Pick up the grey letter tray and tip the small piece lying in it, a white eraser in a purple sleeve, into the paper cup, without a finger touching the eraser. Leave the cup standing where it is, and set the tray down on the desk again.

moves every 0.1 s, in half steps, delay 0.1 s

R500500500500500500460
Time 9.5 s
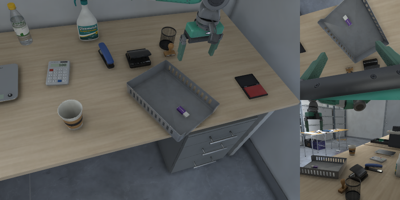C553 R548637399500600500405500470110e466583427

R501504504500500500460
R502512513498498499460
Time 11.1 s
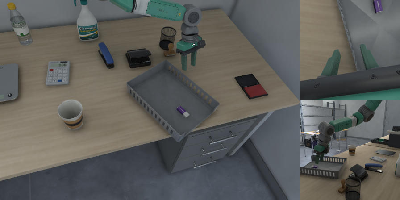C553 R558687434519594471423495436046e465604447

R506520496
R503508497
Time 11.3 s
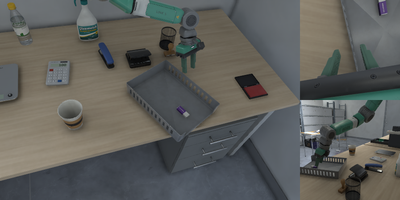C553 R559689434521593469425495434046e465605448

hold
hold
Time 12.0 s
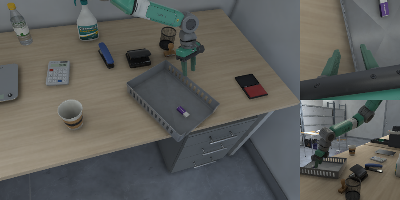C553 R559694431521593469425495434046e468605448

R519580468498498499500e560500516
R518578470e566496518
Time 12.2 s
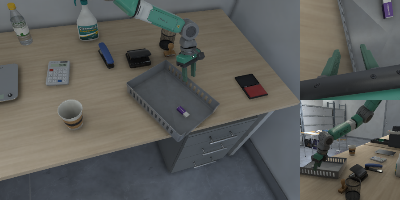C553 R561702428521593469425495434046e473605450

R514560477
R509540486
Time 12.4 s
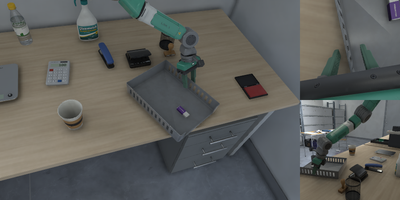C553 R563708425521593469425495434046e479605452

R504520495
hold
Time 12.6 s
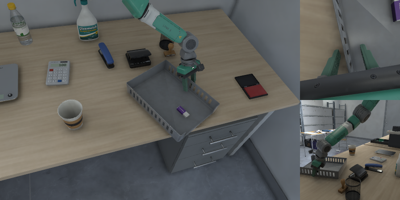C553 R563711425522593469425495434046e482605453

R501500498
R501500498500500500460
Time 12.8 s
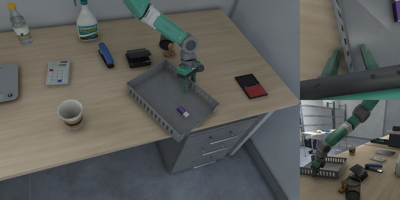C553 R563711425522593469425495434046e482605453

R501500498500500500460
R500500500500500500469
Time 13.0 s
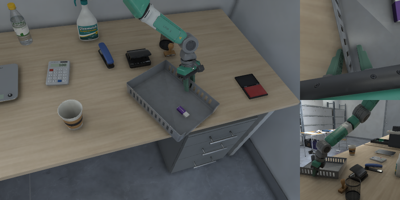C553 R563711424522593469425495434010e482605453

hold
hold
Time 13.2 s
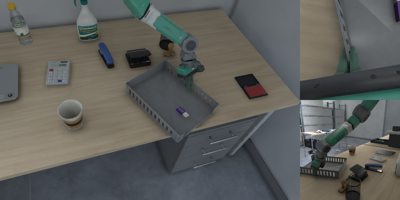C553 R563711425522593469425495434003e482605453

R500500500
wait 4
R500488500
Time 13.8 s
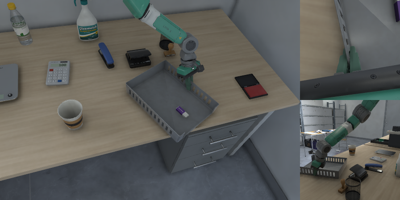C553 R563711425522593469425495434003e482605453

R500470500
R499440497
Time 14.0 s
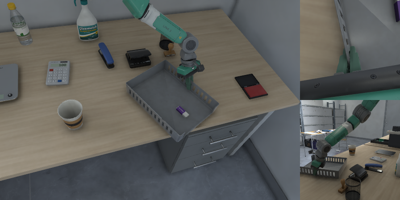C553 R563709425522593469425496434003e480605452

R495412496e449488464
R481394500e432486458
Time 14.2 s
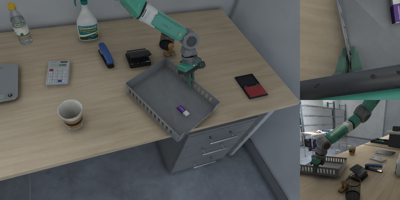C553 R563701425522592469425496433007e475604449

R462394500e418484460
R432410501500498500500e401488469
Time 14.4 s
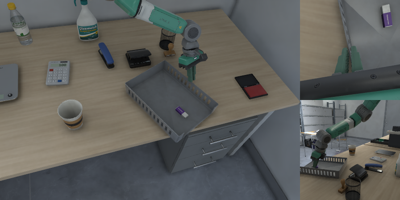C553 R560690425522592469425495434000e467603445

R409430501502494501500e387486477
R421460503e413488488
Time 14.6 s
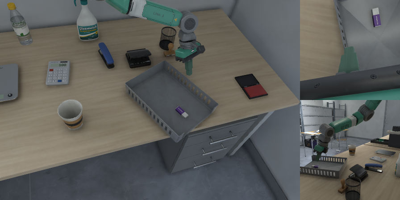C553 R552683425523592469426496432000e456601443

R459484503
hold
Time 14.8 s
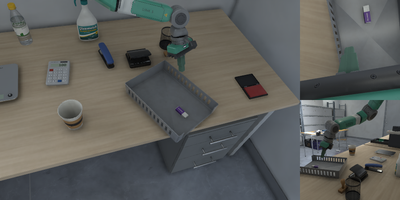C553 R547680425523593470427496431000e451600442

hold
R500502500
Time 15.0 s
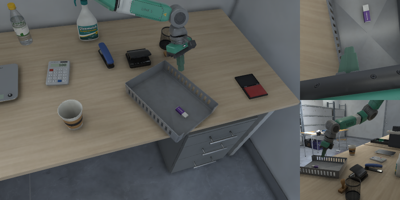C553 R547681425523593470427496431000e451600442

R505504504500500500540
R511510510500500500540
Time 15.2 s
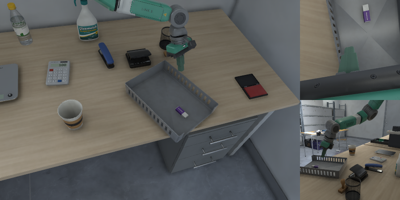C553 R547681425523593470427496432012e451601442

R527524521500502500534
R544544532
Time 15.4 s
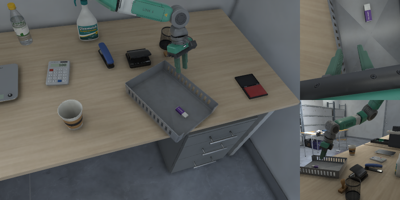C553 R549683427522593470427496432046e453602444

R553566530500504500500
R550588514e580520533
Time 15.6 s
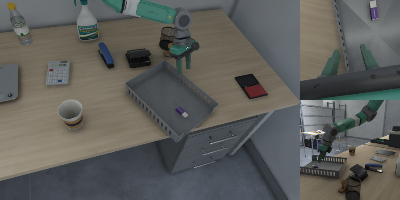C553 R555689430522593470426496433046e460604447

R538596494497504501500e581512529
R530596478e580504526
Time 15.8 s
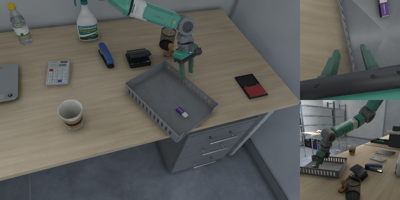C553 R558698430521593469425495434046e468606450

R520576477
R513554481
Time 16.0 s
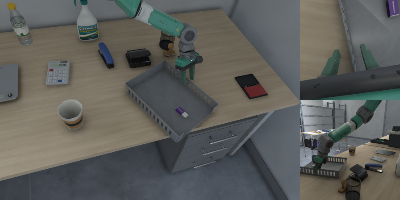C553 R561706428521593469425494434046e475606452

R508530490
R504512495
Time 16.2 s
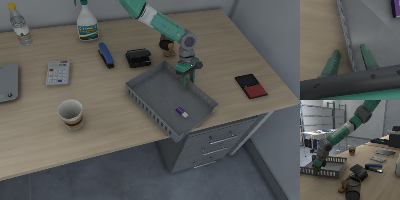C553 R561710426521593469425494434046e479606453

hold
hold
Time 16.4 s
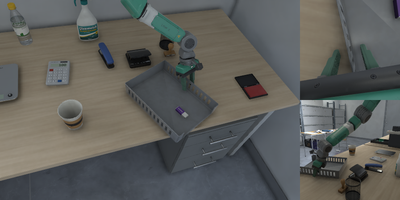C553 R562710426521593469425495434046e479606453

R500500500500500500460
R500500500500500500460
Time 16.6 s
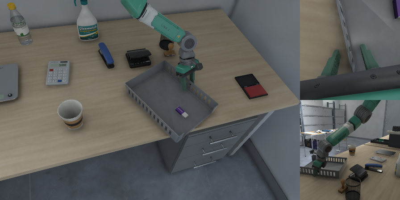C553 R562710426521593469425495434040e479606453

R500502500500500500460
hold
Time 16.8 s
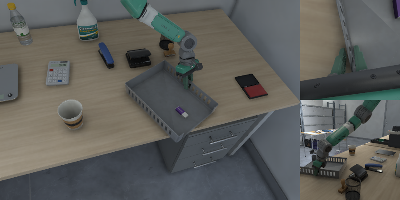C553 R562710426521593469425495434003e479606453

hold
R500500500500500500500
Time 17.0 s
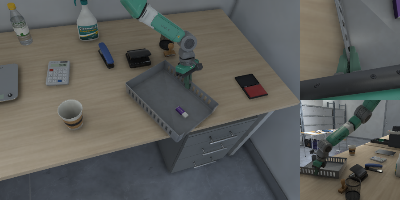C553 R562710426521593469425495434003e479606453

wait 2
R500488500
R500470500
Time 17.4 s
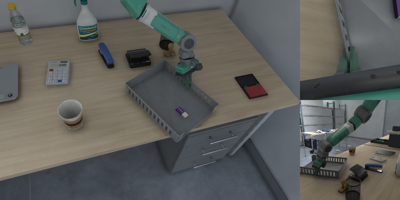C553 R562710426522593469425496434003e478606453

R499440497
R494412498e452488467
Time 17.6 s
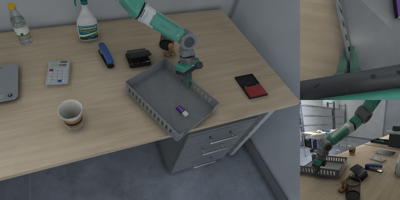C553 R562705426522593469425496434003e475606452

R482394498497498501500e437484462
R465392499e424484462
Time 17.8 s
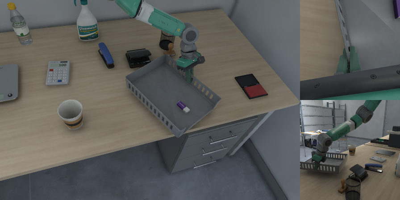C553 R560695426522593469425496434003e469604448

R437408500499496502500e405486468
R411428500499494502500e392484477
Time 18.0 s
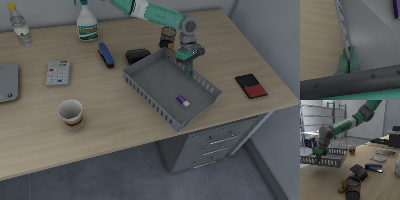C553 R555685427522593469426495433003e460603445

R391448499499492502500e381478484
R382464501499492502500e380470487
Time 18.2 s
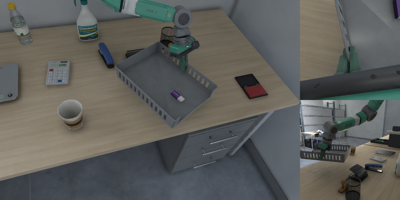C553 R545680427523592470428496431003e449601444

R379476502499494502500e381464490
R375482501499492502500e384456493
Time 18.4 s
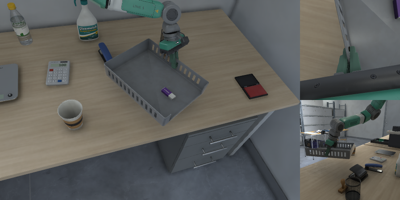C553 R534677427524593471429496430003e437598443

R374486500499492504500e387450496
R374490500499490504500e392442502
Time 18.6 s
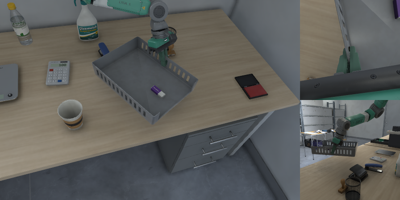C553 R522676427525593472431496427003e426593443

R375490501499490504500e398436504
R374490498501490504500
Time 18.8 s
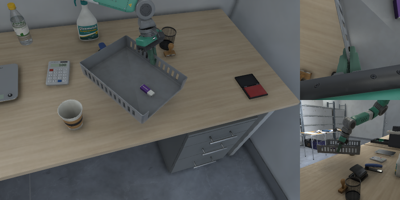C553 R510675428526593473434496425003e415587443

R375486496502490507500
R377484497503490509500
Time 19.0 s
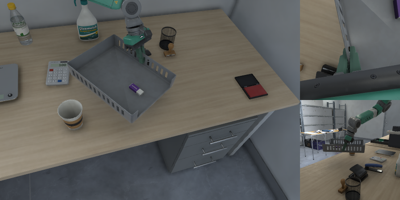C553 R498674428526593475437497423003e406580444

R377480495504490512500
R377478495506490515500e444404496
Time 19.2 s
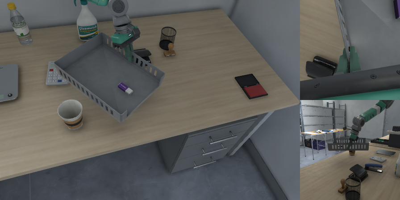C553 R487672428524594478440497420003e399571445

R375476494507490517500
R375474494506490519500e451414513
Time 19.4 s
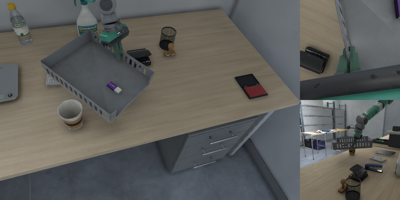C553 R475670427521596482443497418003e394561444

R376472493508490520500e448436537
R376470493510490522500e444452555
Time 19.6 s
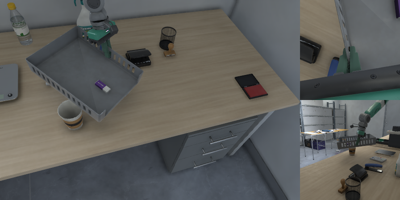C553 R463668427516598486446496416003e389554447

R375468490511492523500e449460559
R375468490511492525500e451468564
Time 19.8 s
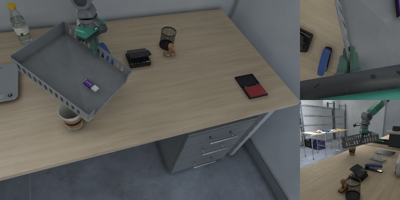C553 R451665426509599491449497414003e384549452

R372468491510494527500e457478566
R374468492510494527500e463488566
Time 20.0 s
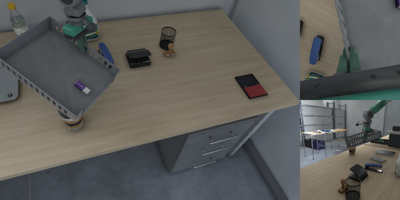C553 R439662426502600496452497412003e380546458

R374468492511496529500e469494561
R377470491511496529500e476498553
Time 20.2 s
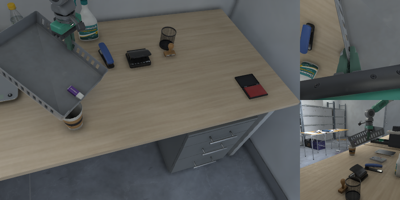C553 R427659425493600501454497411003e377545464

R387474492510498527500e481498544
R403480493508500521500e487486525
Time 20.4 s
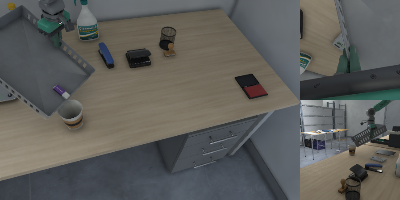C553 R415656425485599505455498411003e375545469

R430486496503500516500
R453490495500500513500
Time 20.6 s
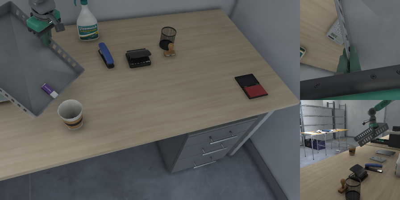C553 R407655425480598508455498411003e374543470

R478496497
hold
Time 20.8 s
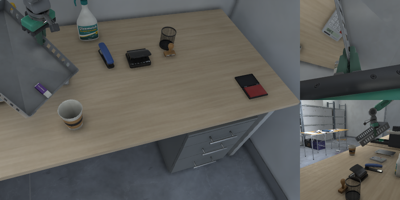C553 R405655425477597508455497411003e374542470

hold
hold
R503494497498500506500
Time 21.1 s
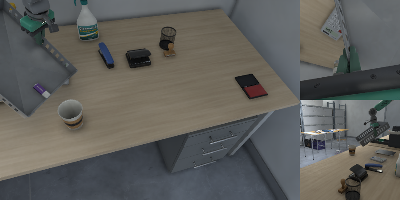C553 R405655424477597508455497411003e374542469

R508488494501500511500
R518478489504500518500
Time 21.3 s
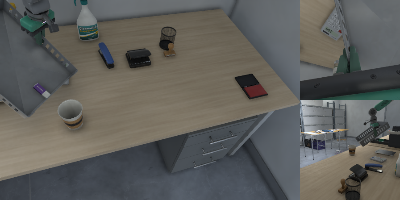C553 R405654424475597509455496411003e375542468

R530472485510500527500
R545468479515498532500
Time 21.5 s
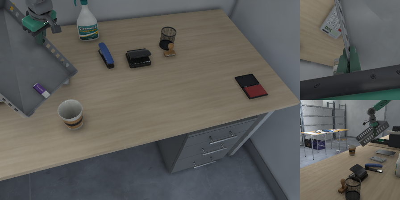C553 R407652424469595511454496411003e377542461

R554468476516498535500
R561472476516498535500
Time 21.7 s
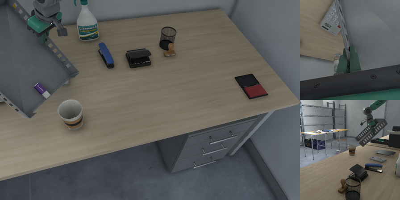C553 R411649422459590517455497411003e383544451

R565476475515498537500
R568480472517498537500e606528396
